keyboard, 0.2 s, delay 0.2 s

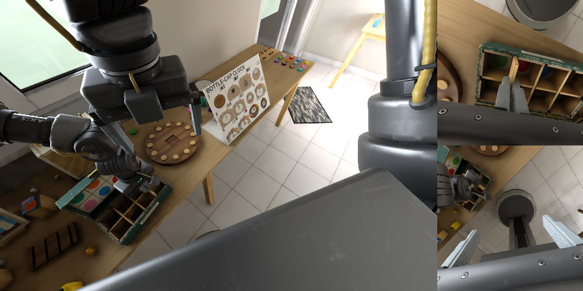R -97 217 176, 0 100 0, 94 0 34, 110. L -268 566 212, -3 100 2, -51 0 -86, 4. Base. Head -20 54. Camera 662, 0 81 58, 100 0 0

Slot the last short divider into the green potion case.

L> f7 w1 x4
